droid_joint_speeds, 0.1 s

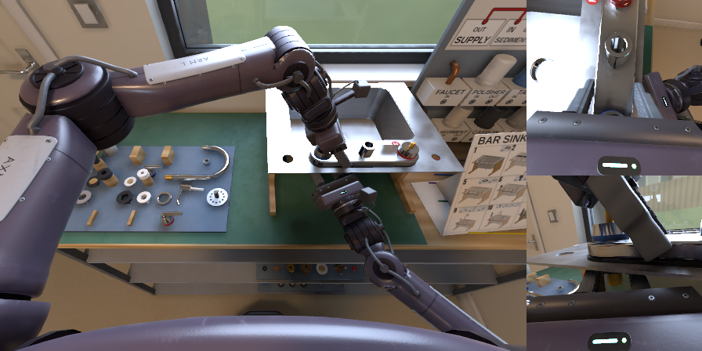R joints -14 43 -30 118 24 10 29, 510 -140 201, 90 40 19, 41 -91 0, 36. L joints 95 5 -90 76 -57 14 78, 501 -193 240, 0 -57 -82, -100 -1 0, 57. Torso joints 763. Base. Head 0 53. Camera 129 -1 645, 60 0 -80, 0 -100 0

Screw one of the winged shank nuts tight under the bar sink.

[0.01, -0.01, 0.00, 0.00, -0.01, -0.01, -0.01, 0.50, 0.00, 0.01, 0.00, 0.01, 0.00, 0.00, -0.01, 0.35, 0.000, 0.000, 0.000, 0.00, 0.00, 0.00]
